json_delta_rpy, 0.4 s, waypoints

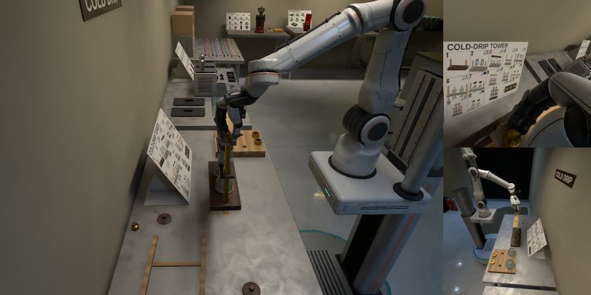R 528 -45 350, -2 0 -100, 49 -87 -1, 36, tips 21 38 176, 33 95 178, 8 95 178, -14 57 94, -30 56 84. Base. Camera 622 829 840, -7 -85 -53, -100 6 3

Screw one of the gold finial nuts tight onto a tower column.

{"arm": {"position": {"x": -2.6, "y": 0.1, "z": 1.2}, "rotation": {"roll": 0.1, "pitch": -1.0, "yaw": 32.3}, "grip": 0.26, "thumb": {"thumb_x": -0.2, "thumb_y": 0.0, "thumb_z": 0.0}, "index": {"index_x": 0.0, "index_y": -0.2, "index_z": -0.2}, "little": {"little_x": 0.4, "little_y": 0.0, "little_z": 0.1}}}
